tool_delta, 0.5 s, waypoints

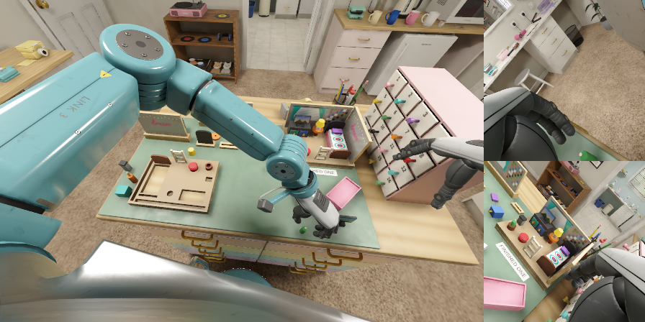R 377 327 195, 0 100 0, -10 0 100, 96, tips 15 -12 123, 21 106 124, 4 106 125. L 168 456 132, 0 100 -1, -87 0 49, 34, tips 15 -22 124, 24 -71 125, 7 -71 125. Base. Head 14 54. Camera 524, 0 81 59, 100 0 0

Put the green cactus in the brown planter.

R500500500 L500500505500500500499t500498500i500502500m500502500
